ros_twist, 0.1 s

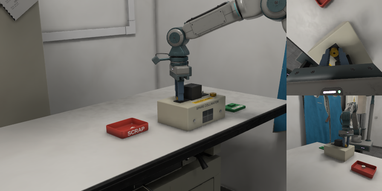R 640 84 113, 0 0 -100, 76 -64 0, 25. Camera -74 1117 431, 64 -73 -24, -76 -65 -4

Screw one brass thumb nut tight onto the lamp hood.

twist: {linear: {x: 0.000, y: 0.001, z: 0.000}, angular: {x: 0.00, y: 0.00, z: 0.00}}
gripper: {position: 0.015}
